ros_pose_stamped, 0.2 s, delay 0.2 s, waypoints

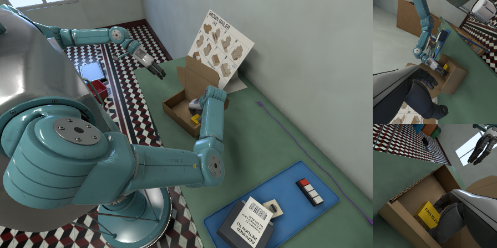R 488 -41 822, 19 -8 -98, -7 99 -10, 54, tips 15 12 124, 21 81 125, 4 81 125. L 436 210 947, 42 -15 -90, -8 98 -20, 55, tips 15 -12 124, 21 -82 125, 4 -82 125. Base. Camera 121 -430 1467, 36 49 -79, 78 -62 -2
right_pose: {position: {x: 0.4883, y: -0.0414, z: 0.8224}, orientation: {x: -0.042, y: 0.993, z: -0.046, w: 0.096}}
right_gripper: {position: 0.0540}
right_thumb: {thumb_x: 0.0150, thumb_y: 0.0122, thumb_z: 0.1244}
right_index: {index_x: 0.0206, index_y: 0.0809, index_z: 0.1254}
right_middle: {middle_x: 0.0039, middle_y: 0.0814, middle_z: 0.1252}
left_pose: {position: {x: 0.4356, y: 0.2104, z: 0.9470}, orientation: {x: -0.059, y: 0.972, z: -0.092, w: 0.210}}
left_gripper: {position: 0.0547}
left_thumb: {thumb_x: 0.0147, thumb_y: -0.0120, thumb_z: 0.1239}
left_index: {index_x: 0.0213, index_y: -0.0818, index_z: 0.1252}
left_middle: {middle_x: 0.0041, middle_y: -0.0816, middle_z: 0.1255}
base: {forward: 0.0000, left: 0.0000, turn_left: 0.000}

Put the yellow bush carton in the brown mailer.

right_pose: {position: {x: 0.4865, y: -0.0418, z: 0.8367}, orientation: {x: -0.041, y: 0.993, z: -0.047, w: 0.097}}
right_gripper: {position: 0.0571}
right_thumb: {thumb_x: 0.0151, thumb_y: 0.0120, thumb_z: 0.1244}
right_index: {index_x: 0.0216, index_y: 0.0871, index_z: 0.1257}
right_middle: {middle_x: 0.0040, middle_y: 0.0814, middle_z: 0.1252}
left_pose: {position: {x: 0.4360, y: 0.2106, z: 0.9468}, orientation: {x: -0.060, y: 0.972, z: -0.092, w: 0.209}}
left_gripper: {position: 0.0549}
left_thumb: {thumb_x: 0.0147, thumb_y: -0.0118, thumb_z: 0.1239}
left_index: {index_x: 0.0212, index_y: -0.0822, index_z: 0.1251}
left_middle: {middle_x: 0.0041, middle_y: -0.0821, middle_z: 0.1254}
base: {forward: -0.0004, left: 0.0002, turn_left: 0.000}
